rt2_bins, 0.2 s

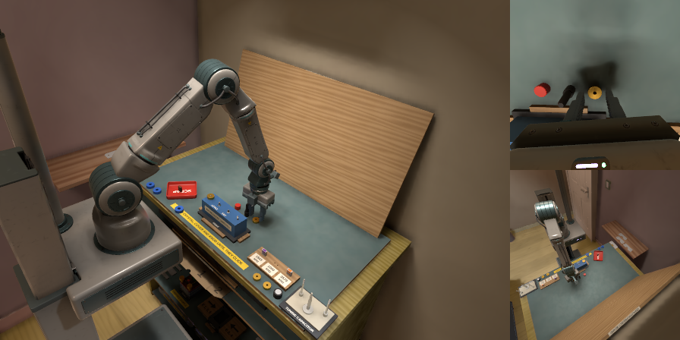R 512 -84 863, 0 0 -100, 15 -99 0, 38. Base. Camera -179 -739 1700, 59 58 -56, 73 -68 7

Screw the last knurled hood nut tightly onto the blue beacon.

0 128 128 124 128 128 128 168 128 128 128
